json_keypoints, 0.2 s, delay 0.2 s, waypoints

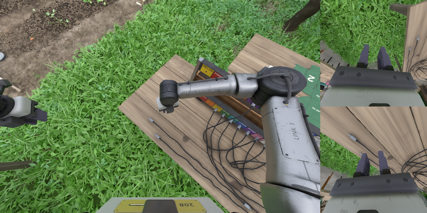R 426 -35 178, 0 -1 -100, 27 -96 1, 25. L 330 451 333, 0 0 -100, 34 -94 0, 25. Base. Head 0 69. Camera 216 0 741, 36 0 -93, 0 -100 0
{"right": {"points": [425.6, -33.6, 298.0, 419.6, -13.1, 177.8, 431.8, -56.7, 178.3]}, "left": {"points": [330.0, 450.7, 453.3, 337.4, 429.3, 333.3, 322.0, 471.7, 333.2]}, "base": [0.0, 0.0, 0.000], "head": [0.001, 1.200]}

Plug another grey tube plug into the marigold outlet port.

{"right": {"points": [410.7, 13.4, 289.5, 401.6, 32.7, 169.3, 420.8, -8.2, 169.8]}, "left": {"points": [329.2, 451.0, 454.0, 336.7, 429.6, 334.0, 321.4, 471.9, 333.9]}, "head": [-0.001, 1.199]}
